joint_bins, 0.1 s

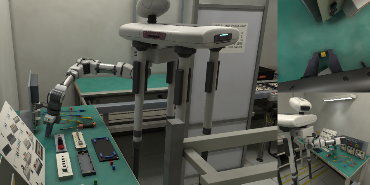R joints -24 94 -104 100 76 -74 91, 437 526 21, 21 17 -96, 61 -79 0, 25. Torso joints 628. Base. Camera -837 1259 677, 63 -72 -28, -75 -66 3

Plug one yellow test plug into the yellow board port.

129 131 130 130 131 128 125 58 128 128 128 128
